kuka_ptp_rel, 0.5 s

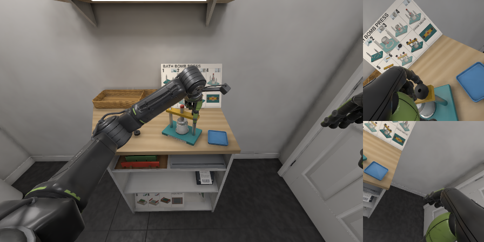R joints 119 61 -73 121 -88 101 -120, 390 -232 303, 0 0 -100, 100 0 0, 96, tips 15 -12 123, 21 106 124, 4 106 125, -13 107 122, -28 104 102. L joints 77 23 -55 90 41 -102 56, 589 114 161, 1 0 -100, -99 -15 -1, 47, tips 15 -7 124, 15 -94 125, 6 -44 74, -10 -40 66, -21 -39 59. Torso joints 362. Camera 106 26 495, 76 24 -60, 30 -95 0

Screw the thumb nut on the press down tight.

R: PTP_REL {A1 0.06, A2 -0.39, A3 -0.06, A4 -0.06, A5 -0.04, A6 0.10, A7 0.26}
L: PTP_REL {A1 -2.13, A2 3.89, A3 1.82, A4 8.68, A5 1.42, A6 -3.81, A7 2.42}
L: GRIP(40.1)
L: SET_index({index_x -0.3, index_y 7.0, index_z -0.1})
